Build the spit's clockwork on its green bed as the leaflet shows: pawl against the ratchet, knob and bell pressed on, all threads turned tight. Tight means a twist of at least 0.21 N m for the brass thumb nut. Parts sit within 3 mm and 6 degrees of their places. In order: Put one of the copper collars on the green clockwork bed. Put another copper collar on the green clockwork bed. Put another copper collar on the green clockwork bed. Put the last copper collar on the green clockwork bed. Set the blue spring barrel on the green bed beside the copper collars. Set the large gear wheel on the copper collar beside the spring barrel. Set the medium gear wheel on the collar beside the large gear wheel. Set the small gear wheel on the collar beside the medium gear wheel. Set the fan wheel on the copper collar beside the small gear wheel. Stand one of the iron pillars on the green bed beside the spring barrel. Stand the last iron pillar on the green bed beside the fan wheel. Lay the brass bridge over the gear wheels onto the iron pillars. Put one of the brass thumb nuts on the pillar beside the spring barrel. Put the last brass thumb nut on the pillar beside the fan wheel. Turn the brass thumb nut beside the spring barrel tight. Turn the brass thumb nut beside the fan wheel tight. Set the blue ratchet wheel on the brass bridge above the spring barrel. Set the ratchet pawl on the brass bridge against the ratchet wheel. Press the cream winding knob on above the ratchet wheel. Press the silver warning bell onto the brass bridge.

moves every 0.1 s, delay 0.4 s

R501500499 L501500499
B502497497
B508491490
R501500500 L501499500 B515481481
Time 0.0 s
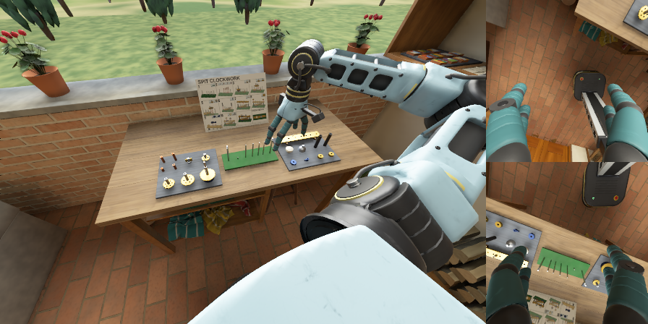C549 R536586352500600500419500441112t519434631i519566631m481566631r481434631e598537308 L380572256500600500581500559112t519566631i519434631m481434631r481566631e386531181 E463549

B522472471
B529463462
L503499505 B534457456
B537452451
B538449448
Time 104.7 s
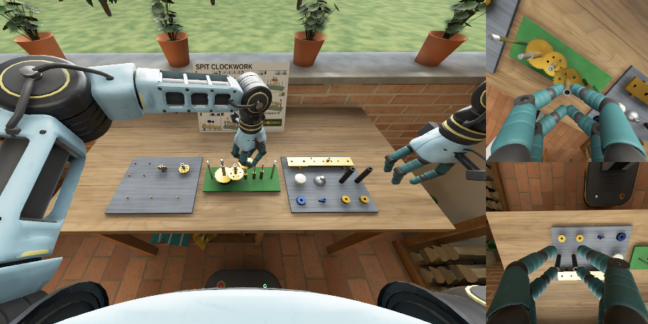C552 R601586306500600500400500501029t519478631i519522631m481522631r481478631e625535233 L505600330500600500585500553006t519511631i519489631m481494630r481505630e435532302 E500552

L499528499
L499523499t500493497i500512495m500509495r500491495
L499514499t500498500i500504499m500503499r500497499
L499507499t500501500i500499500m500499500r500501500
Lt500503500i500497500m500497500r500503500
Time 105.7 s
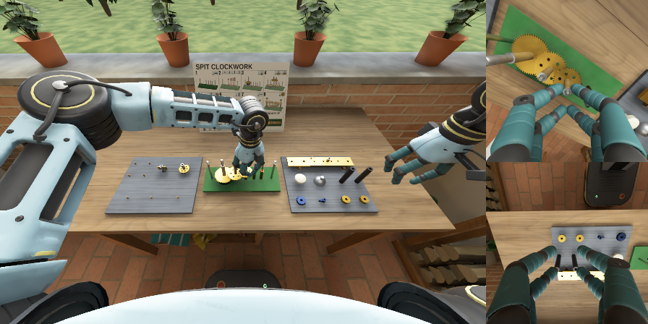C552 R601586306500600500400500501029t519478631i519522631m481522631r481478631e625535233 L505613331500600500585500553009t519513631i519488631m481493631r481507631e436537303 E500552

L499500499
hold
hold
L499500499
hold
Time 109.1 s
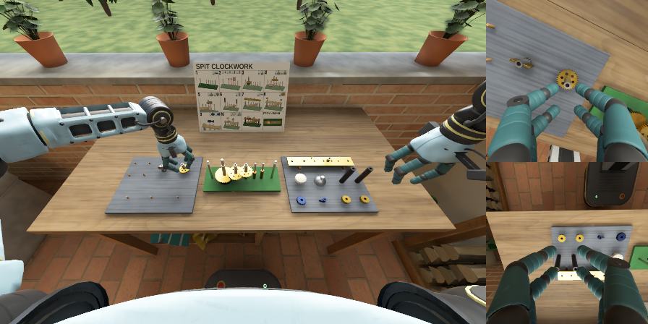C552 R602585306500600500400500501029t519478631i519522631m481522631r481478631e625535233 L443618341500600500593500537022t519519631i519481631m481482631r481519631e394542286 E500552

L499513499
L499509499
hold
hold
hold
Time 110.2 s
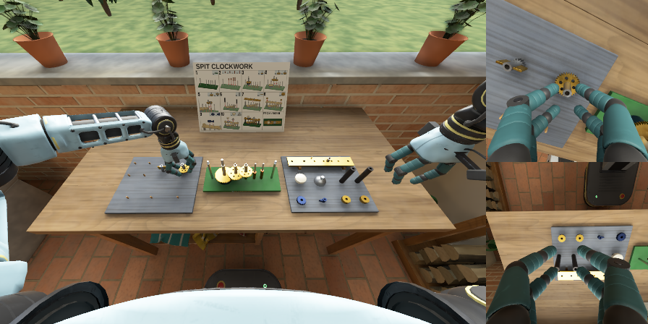C552 R602585306500600500400500501029t519478631i519522631m481522631r481478631e625535233 L443625341499600500593500537022t519519631i519481631m481482631r481519631e394545287 E500552

Lt500501500i500501500m500504501r500496501
Lm500504500r500496500
Lt500501499m500504500r500496500
Lm500505500r500495500
Lm500505500r500495500
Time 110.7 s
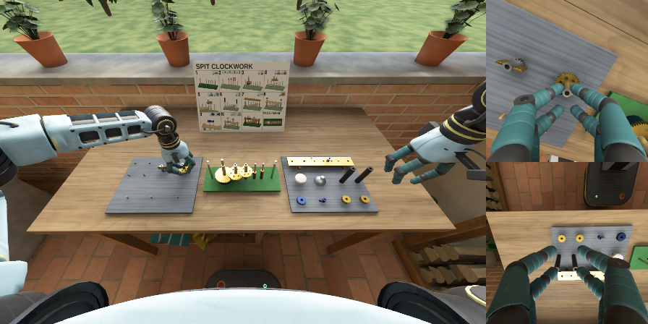C552 R602585306500600500400500501029t519478631i519522631m481522631r481478631e625535233 L443625341500600500593500537008t519512632i519488632m481488631r481512631e394545287 E500552

Lt500498499i500505498m500502499r500498499
Lt500495498i500510496m500506496r500494496
Lt500492497i500514494m500510494r500490494
Lt500491497i500514494m500511494r500489494
hold
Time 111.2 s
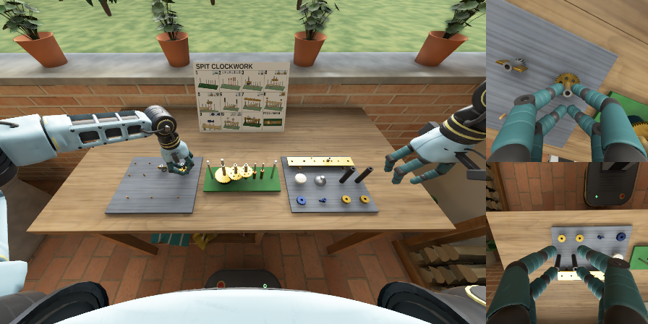C552 R602585306500600500400500501029t519478631i519522631m481522631r481478631e625535234 L443625341500600500593500537009t519514631i519488632m481493631r481507631e394545287 E500552

hold
hold
L500493499e500493499
L501484498
L506467498500498500500
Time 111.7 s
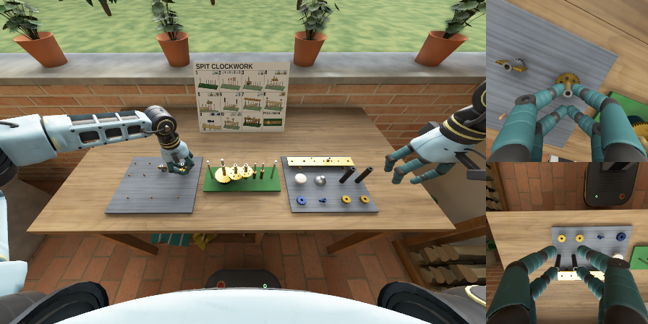C552 R602585306500600500400500501029t519478631i519522631m481522631r481478631e625535233 L443625341500600500593500537006t519512631i519490631m481494630r481506630e394545287 E500552

L514454497500497500500
L526445496500494500500
L537443494500492500500
L547447493500490500500
L554453492499489500500
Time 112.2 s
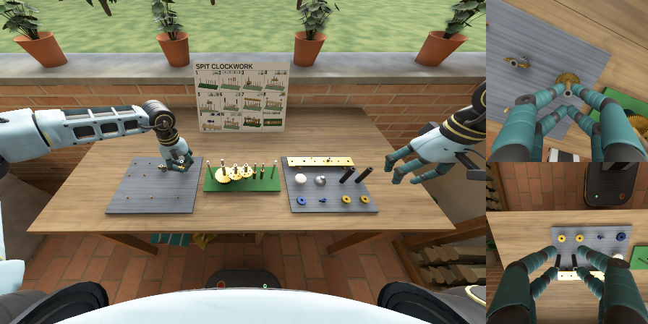C552 R602585306500600500400500501029t519478631i519522631m481522631r481478631e625535233 L444619341500600500592500538006t519512631i519490631m481494630r481506630e394542287 E500552

L560463491499487500500e538479519
L565472491499486499500e545481521
L568480491500486499500
L570485491500485499500
L570487490500485499500
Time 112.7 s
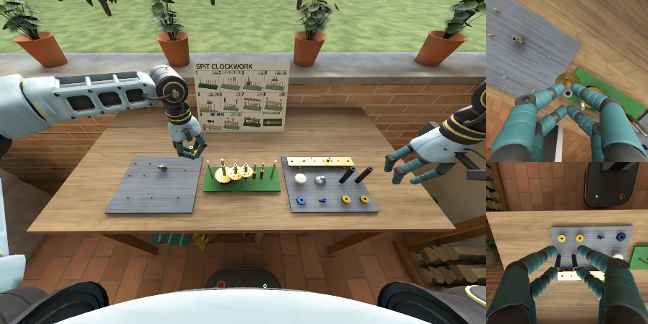C552 R602585306500600500400500501029t519478631i519522631m481522631r481478631e625535234 L459599339500600501588500548006t519512631i519490631m481494630r481506630e401534290 E500552

L570488490500485499500
L569489490500485499500
L565492491501486499500
L552504492501489499500
L537516494501492499500
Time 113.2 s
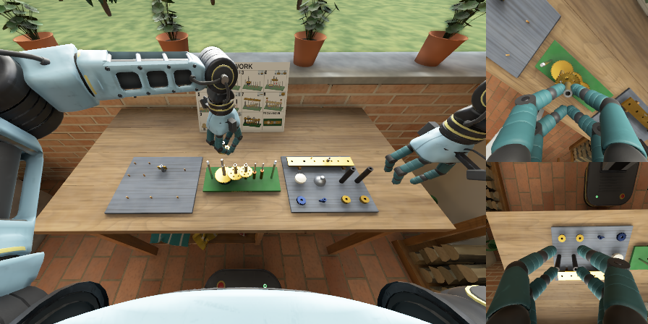C552 R602585306500600500400500501029t519478631i519522631m481522631r481478631e625535233 L490589335499600500574501567006t519512631i519490631m481494630r481506630e421527298 E500552

L520525496
L508528499
L501523499
L499514499
L499506499
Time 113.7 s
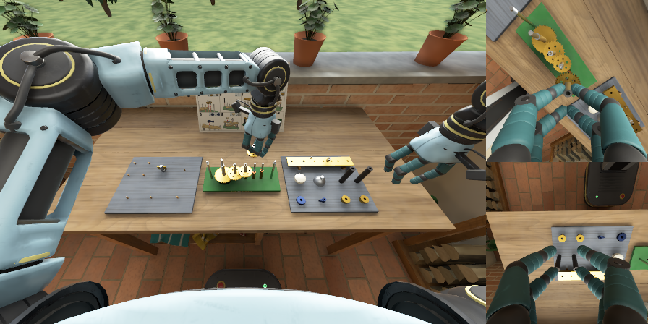C552 R601585306500600500400500501029t519478631i519522631m481522631r481478631e624535234 L511589332499600500563501578006t519512631i519490631m481494630r481506630e442527301 E500552

L499502499
hold
hold
hold
hold
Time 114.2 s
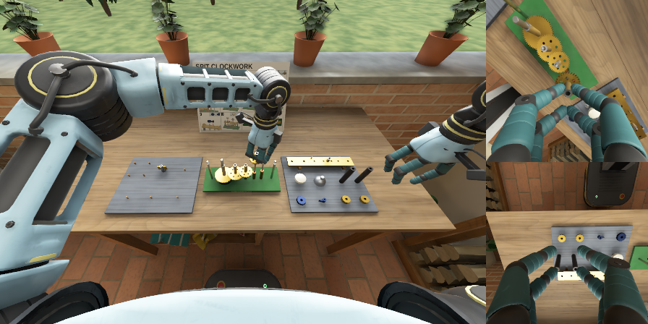C552 R601585306500600500400500501029t519478631i519522631m481522631r481478631e625535233 L514598331500600500561500579006t519512631i519490631m481494630r481506630e444531302 E500552

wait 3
L499500499
L498503499
L498506498
L498508498
L499509498
L499508499
L499507499e504500500
L499504499e504499500
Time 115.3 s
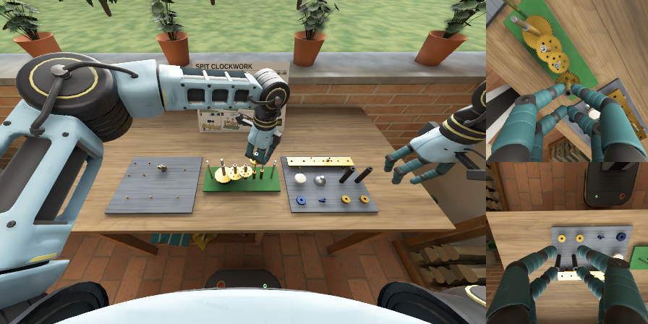C552 R601585306500600500400500501029t519478631i519522631m481522631r481478631e625535233 L514599332500600500562500579006t519512631i519490631m481494630r481506630e444532302 E500552

hold
hold
hold
L499510499
L499520499
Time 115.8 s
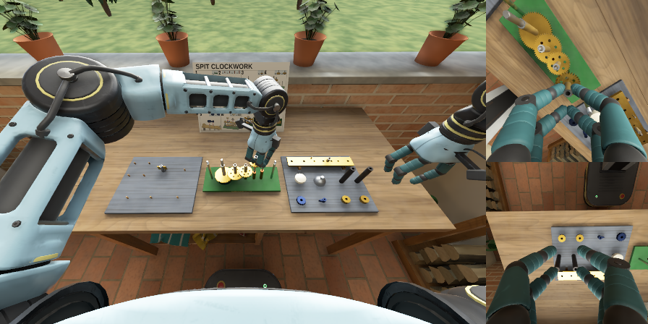C552 R601585306500600500400500501029t519478631i519522631m481522631r481478631e625535233 L514602331500600500562500579006t519512631i519490631m481494630r481506630e444532302 E500552

L499529499
L499529498t500494497i500509496m500508496r500492496
L499522499t500498499i500503499m500503499r500497499
Lt500501500i500499500m500499500r500501500
L499504499t500503500i500497500m500497500r500503500
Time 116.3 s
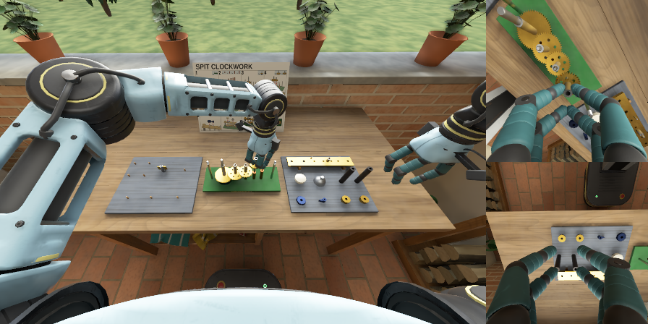C552 R601585306500600500400500501029t519478631i519522631m481522631r481478631e625535234 L514605332500600500562500579006t519512631i519490631m481494630r481506630e445534302 E500552

Lt500505500i500495500m500495500r500505500
L499501499t500508500i500492499m500490500r500510500
L499501499t500505501m500490501
Lt500501501i500496500r500507501
Lt500499500
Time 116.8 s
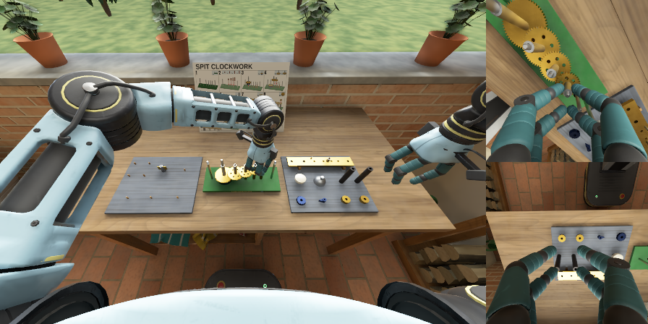C552 R601586306500600500400500501029t519478631i519522631m481522631r481478631e625535233 L514614331500600500562500579010t519514631i519488632m481493630r481508630e445537303 E500552

Lm500498500r500502501
hold
Lm500499500r500501500
hold
L499496499
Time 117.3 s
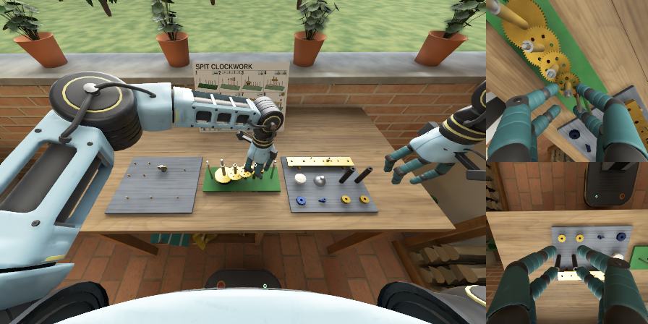C552 R601586306500600500400500501029t519478631i519522631m481522631r481478631e625535233 L514614331500600500562500579022t519519631i519481631m481482631r481518631e445538303 E500552

L499490499
L498477499i500501500
L497463499500501500500
L489455499500506500500
L474456499500514500500
L455467501500524500500
L436483502500534500500
L423497503499541501500
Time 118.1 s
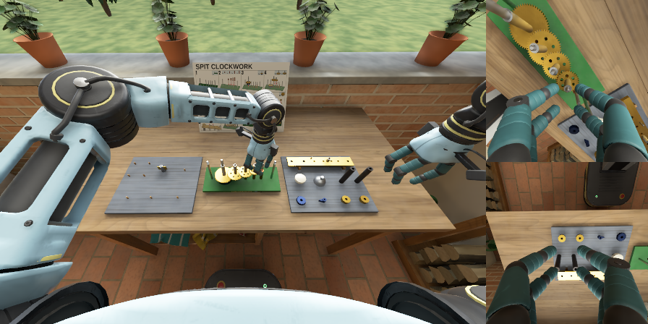C552 R601586306500600500400500501029t519478631i519522631m481522631r481478631e625535233 L514610332500600500561500579022t519519631i519481631m481481631r481519631e444535303 E500552

L416507504499544501500
L414512504499546501500e434510479
L414514505500546501500
L414514506500546501500
L413514507500546501500
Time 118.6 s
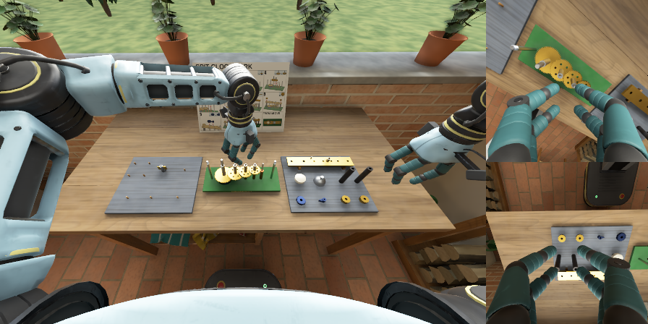C552 R601586306500600500400500501029t519478631i519522631m481522631r481478631e625535234 L495596333501600501585499553021t519519631i519481631m481481631r481519631e426530300 E500552

L413515508499546501500
L413515509500547501500
L414515509500546501500
L416515510500545501500e472512470
L425519509500540501500
